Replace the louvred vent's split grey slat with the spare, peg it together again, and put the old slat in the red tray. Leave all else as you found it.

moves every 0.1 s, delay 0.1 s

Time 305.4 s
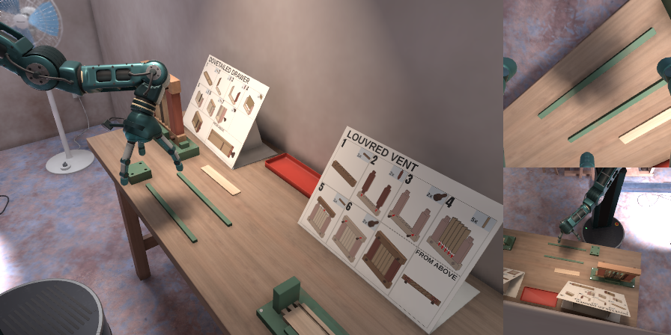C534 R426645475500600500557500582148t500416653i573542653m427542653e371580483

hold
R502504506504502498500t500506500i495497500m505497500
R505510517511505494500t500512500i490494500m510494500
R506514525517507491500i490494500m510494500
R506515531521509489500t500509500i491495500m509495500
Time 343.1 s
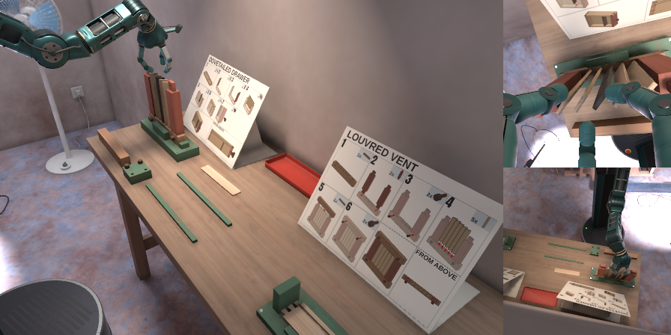C534 R418614585504597524482524405044t500469652i526515652m474515652e360578517

R500502500
R500507500
R500514500
R500515500
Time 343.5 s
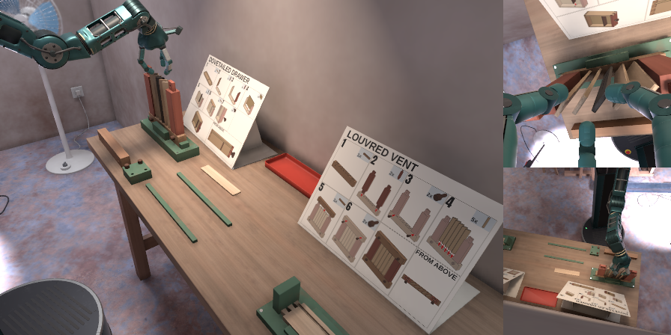C534 R418616585504597524483524405044t500469652i526515652m474515652e360578517

R500513500
R500510500
R500508500t500503500i498499500m502499500
R500504499502500500500t500505500i496497500m504497500
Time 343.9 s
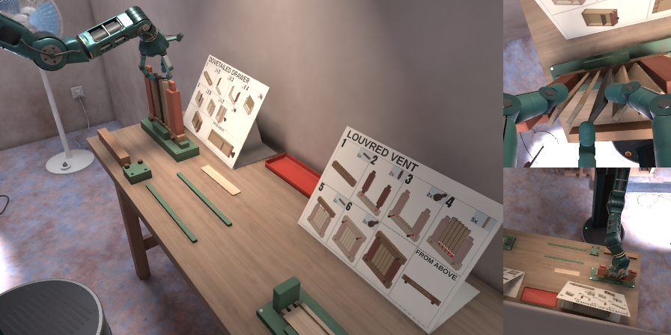C534 R418621585504597524482524405044t500469652i526515652m474515652e359579516

R500501499503500499500t500505500
Rt500505500i496497500m504497500
R500499500501500500500t500505500i499500500m501500500
Rt500502499i497498498m503498498
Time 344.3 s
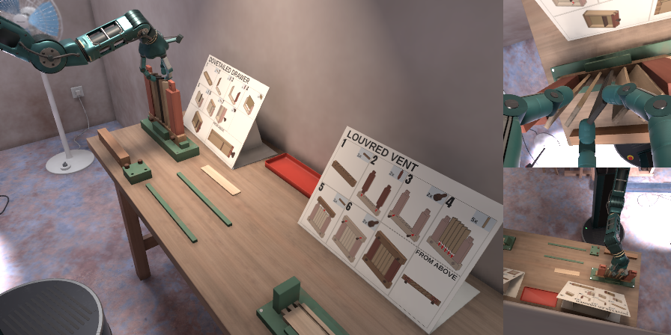C534 R418622585505596526483527405035t500475652i523513653m477513653e359581515

Rt500503498i492496497m507496497
Rm508496497
Rt500502499
hold
Ri493496497
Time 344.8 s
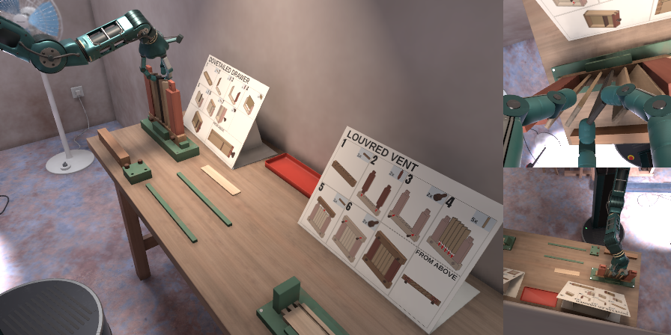C534 R418622585505596527483527405032t500479651i522513652m478513652e359581515

hold
R500498500i494497498m506496498
R499495501499500500500i494496497
R499490501
R500485501498500500500m507496497
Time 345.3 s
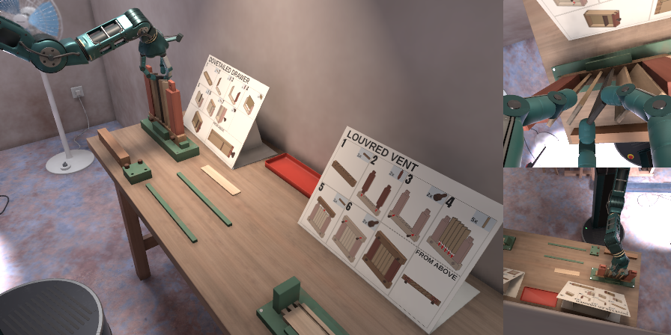C534 R418620585505596526483526405031t500479651i522513652m477513652e359580515

R498483501
R491486502
R484492503499500500500
R480495504
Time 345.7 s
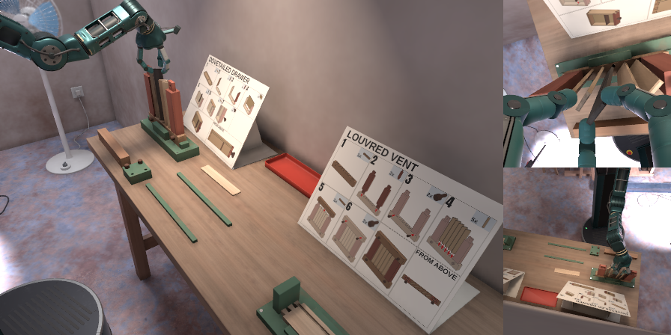C534 R416614586505597525482525405031t500479651i522513652m478513652e359579517

R479497504
R479499503
R477497501500499500500
R474493494500498500500
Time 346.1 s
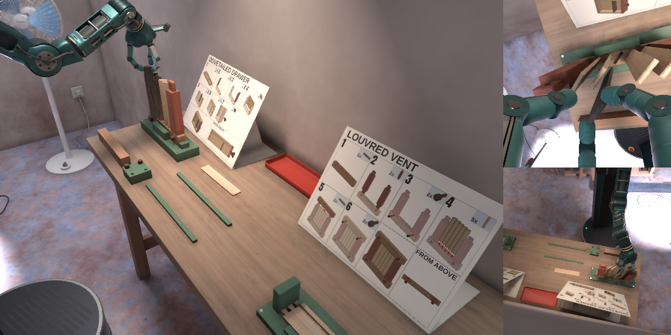C534 R407613587505597524483524405031t500479651i522513652m478513652e354584517

R469487488500497500500
R462483483499497500500
R457482480499496500500
R455482479499496500500
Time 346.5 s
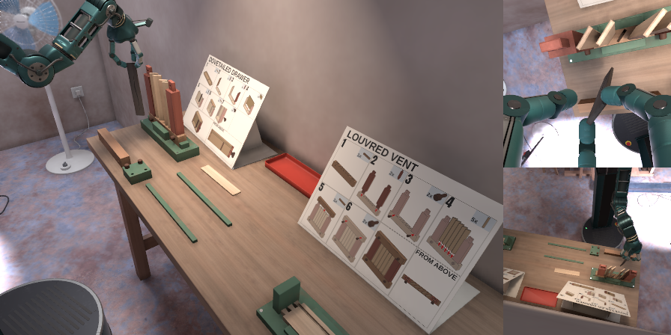C534 R393607582505597524487524404031t500479651i522513652m478513652e347590514

R454482479500496500500
R455482478500496501500
R456482478499496502500
R459483480499496502500
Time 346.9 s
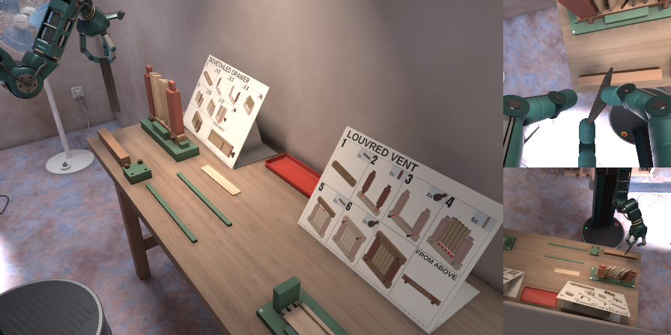C534 R374600573504597525492525404031t500479651i522513652m478513652e339597510

R468488485499497502500
R483494492
hold
hold
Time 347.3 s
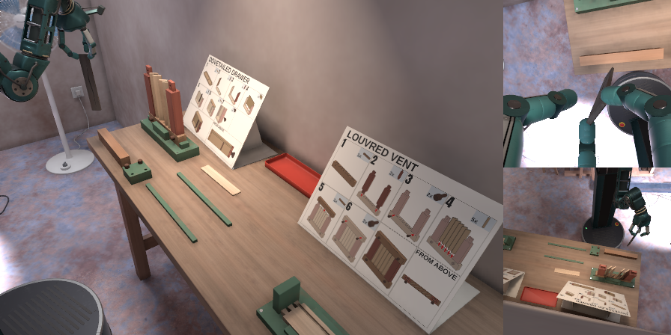C534 R362596567502597524495524403031t500479651i522513652m478513652e335599509

hold
hold
hold
B500500498
